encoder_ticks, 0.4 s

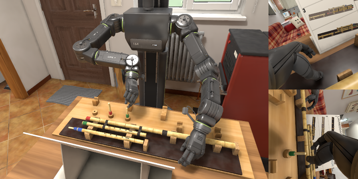R joints 76 21 -93 108 19 -81 46, 542 6 110, 44 -35 -82, 77 63 14, 11, tips 12 22 105, 13 57 106, 6 36 62, -8 34 55, -18 33 50. L joints 51 30 -35 52 65 -46 2, 705 271 36, 11 -38 -92, -99 0 -12, 51, tips 13 -7 105, 20 -71 105, 5 -71 105, -8 -34 55, -18 -33 50. Torso joints 649. Base. Camera 1132 227 632, -78 -25 -57, -27 96 -4
2910,2282,989,3277,2270,1124,2573,11,12,22,105,13,57,106,6,36,62,-8,34,55,-18,33,50,2629,2393,1652,2637,2790,1520,2076,51,13,-7,105,20,-71,105,5,-71,105,-8,-34,55,-18,-33,50,649,0,0,2048

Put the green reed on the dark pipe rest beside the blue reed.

2985,2186,806,3192,2288,1126,2618,12,13,22,105,13,57,106,6,36,62,-8,33,55,-18,33,49,2621,2387,1654,2627,2793,1537,2061,52,8,-7,105,20,-71,105,5,-71,105,-8,-34,55,-18,-33,50,649,0,0,2048
